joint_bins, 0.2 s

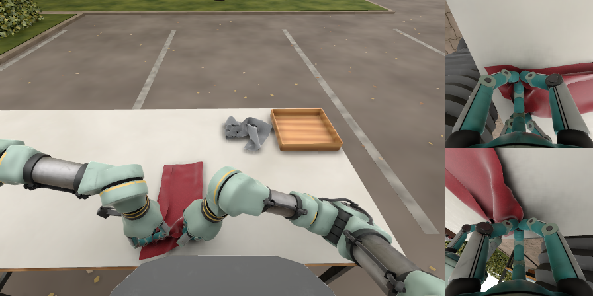R joints 47 13 -68 122 89 -109 -78, 331 93 847, 0 47 -88, -91 -37 -20, 2, tips 0 -10 144, 6 4 143, -8 5 144. L joints 86 45 -112 135 -137 89 92, 335 189 832, 1 0 -100, 91 42 1, 3, tips 0 10 144, 7 -4 143, -9 -5 143. Torso joints 359. Base. Head 0 45. Camera 106 1 1396, 71 0 -71, 0 -100 0

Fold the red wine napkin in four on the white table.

128 128 128 128 128 128 128 0 128 128 128 128 128 128 128 128 128 129 128 128 128 129 128 128 0 128 128 128 128 128 128 129 129 127 128 128 128 128 128 128
